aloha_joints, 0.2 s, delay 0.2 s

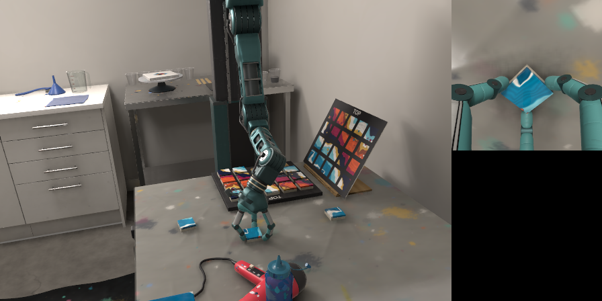R joints 3 15 69 -40 -74 -99, 474 -88 18, 0 0 -100, -25 97 0, 58, tips 0 -37 152, 32 19 152, -33 19 152. Torso joints 741. Base. Camera 1455 -319 705, -92 15 -37, 18 98 -6
[0.052, 0.258, 1.199, -0.692, -1.289, -1.736, 0.39, 0.000, -0.037, 0.152, 0.032, 0.019, 0.152, -0.033, 0.019, 0.152, 0.741, 0.000, 0.000, 0.000]

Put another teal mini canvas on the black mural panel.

[0.052, 0.259, 1.186, -0.694, -1.280, -1.728, 0.29, 0.000, -0.031, 0.151, 0.025, 0.015, 0.150, -0.025, 0.014, 0.150, 0.767, 0.000, 0.000, 0.000]
